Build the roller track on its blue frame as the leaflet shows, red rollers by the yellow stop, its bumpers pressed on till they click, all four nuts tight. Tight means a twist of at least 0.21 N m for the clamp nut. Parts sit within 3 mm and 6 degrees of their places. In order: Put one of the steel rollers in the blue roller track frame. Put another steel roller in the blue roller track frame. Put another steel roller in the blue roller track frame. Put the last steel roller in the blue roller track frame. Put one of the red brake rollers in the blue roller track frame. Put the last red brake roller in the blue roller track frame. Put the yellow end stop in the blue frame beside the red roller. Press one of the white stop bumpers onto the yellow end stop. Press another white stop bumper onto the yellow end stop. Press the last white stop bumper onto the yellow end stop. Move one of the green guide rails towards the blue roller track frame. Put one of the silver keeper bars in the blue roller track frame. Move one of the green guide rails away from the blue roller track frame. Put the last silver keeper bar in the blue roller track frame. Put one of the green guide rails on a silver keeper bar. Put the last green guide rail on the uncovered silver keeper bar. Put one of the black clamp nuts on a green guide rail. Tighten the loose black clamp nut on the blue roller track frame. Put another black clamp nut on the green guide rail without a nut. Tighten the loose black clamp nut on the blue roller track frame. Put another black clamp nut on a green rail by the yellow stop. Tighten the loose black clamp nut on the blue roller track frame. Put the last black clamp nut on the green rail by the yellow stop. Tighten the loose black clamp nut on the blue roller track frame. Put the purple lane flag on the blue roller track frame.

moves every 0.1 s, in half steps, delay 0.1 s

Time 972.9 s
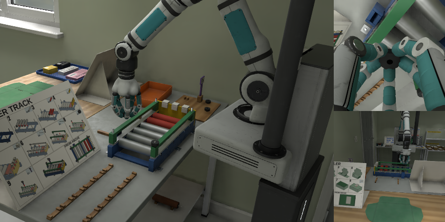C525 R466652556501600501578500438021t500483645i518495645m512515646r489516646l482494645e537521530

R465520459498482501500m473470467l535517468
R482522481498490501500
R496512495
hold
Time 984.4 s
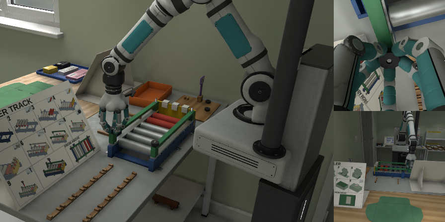C525 R457662546500600500493500400022t500481646i518495645m512514646r489515646l482493645e527527528

R503494500500606500500t500528480
R503494500500606500500
R503494500500606500500
R503494500500606500500
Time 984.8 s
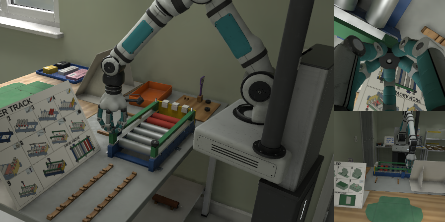C525 R457663546500600500418500442021t500482645i518495645m512514646r489515646l482493645e527527528

R503494500500608500500i463509470l535514470
R503494500500608500500
R503494500500606500500
R503494500500606500500
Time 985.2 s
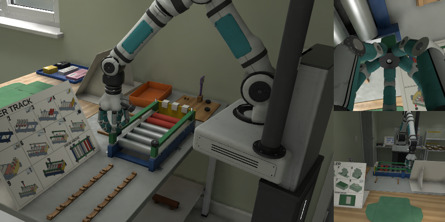C525 R457663546500600500402500518021t500482645i518495645m512514646r489515646l482493645e527527528

R503494500500606500500
R503494500498606501500m473470467l535515470
R503494500498606501500
R503494500500606500500
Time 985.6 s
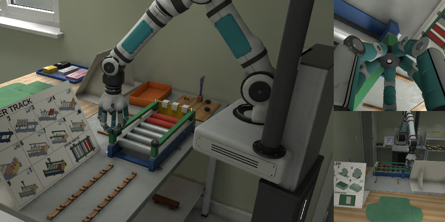C525 R457663546500600500443500582021t500482645i518495645m512514646r490516646l482493645e527527528

R503494500500606500500
R503494500500606500500m472470466
R504494502500606500500
R504494502500606500500
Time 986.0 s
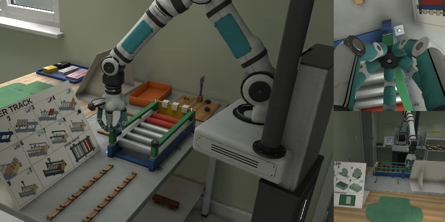C525 R457663546500600500508500600021t500482645i518495645m512514646r490516646l482494645e527527528

R503494500500606500500
R503494500500606500500
R503492500500608500500
R503492500498608501500
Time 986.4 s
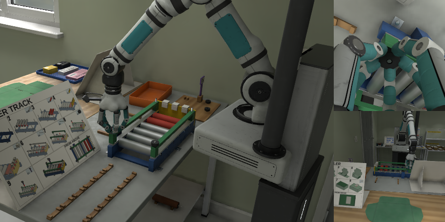C525 R457663546500600500582500557021t500482645i518495645m512514646r490516646l482493645e527527528

R503494500500606500500i463508470m471471466r523467466l535515469
R504492499500578500500
R504492499500536500500
hold
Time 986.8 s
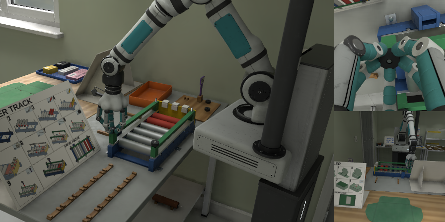C525 R457663546500600500600500496021t500482645i517494645m512514646r489515646l482493645e527527528

hold
Rt500521487i472506481m479477478r518475478l527512480
R503492500501496502500t500506497i491502496m493493495r506492495l509504496
R503494500501492502500t500499500i500500501m500500501r500500501l500500501
R503494500500488500500i500500499m500501500r500501500l499500500
